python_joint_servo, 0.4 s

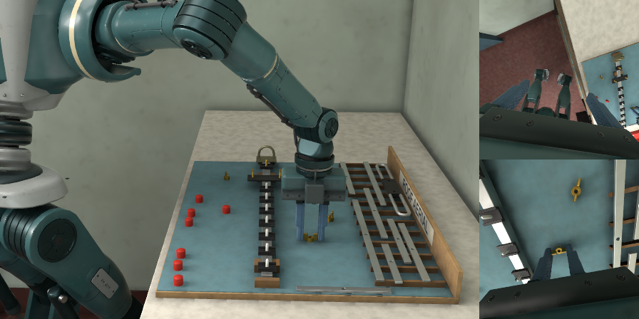R joints 60 115 -101 108 -89 50 -42, 172 -572 31, 0 1 -100, 55 -84 -1, 27. L joints 110 14 -81 101 -68 99 -90, 352 -10 336, 0 0 -100, 0 -100 0, 110. Torso joints 385. Base. Camera -775 -1076 564, 77 54 -34, 57 -82 0
right.servo_j([1.055, 2.009, -1.769, 1.882, -1.548, 0.875, -0.737])
right.gripper.move(0.027)
left.servo_j([1.927, 0.246, -1.416, 1.763, -1.180, 1.730, -1.566])
left.gripper.move(0.110)
torso.move(0.385)
base.move(0.000, 0.000, 0.000)

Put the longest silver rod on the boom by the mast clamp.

right.servo_j([1.054, 2.008, -1.771, 1.882, -1.549, 0.872, -0.736])
right.gripper.move(0.042)
